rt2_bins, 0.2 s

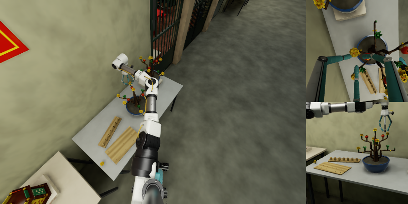R 326 -842 363, 0 -1 -100, -34 94 -1, 39, tips 0 -28 198, 22 13 198, -22 11 197. Base. Head -83 58. Camera -18 -85 1255, 6 -52 -85, -99 -12 0

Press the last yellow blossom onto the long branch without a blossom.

0 134 164 145 127 127 137 188 128 127 129 129 128 128 127 129 129 128 128 128 128 128
